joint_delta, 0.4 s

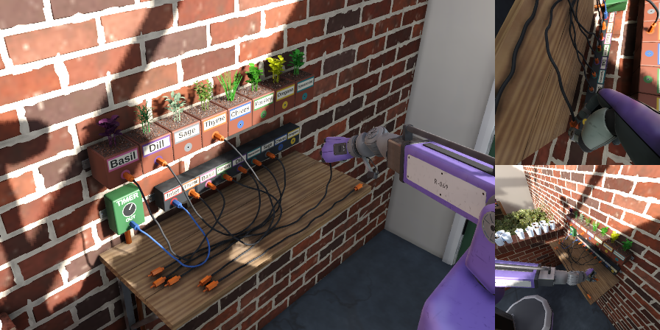R joints 32 76 56 48 -31 -125, 666 -314 96, 49 -59 -64, 74 67 -6, 0, tips 15 38 122, 16 61 122, 7 33 70, -8 29 64, -17 31 57. Torso joints 709. Base. Camera -27 817 878, 58 -62 -53, -73 -68 0

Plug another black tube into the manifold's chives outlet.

R532515576611237281501t505532483i506469487m500499501r500500499l501500501 B500500500
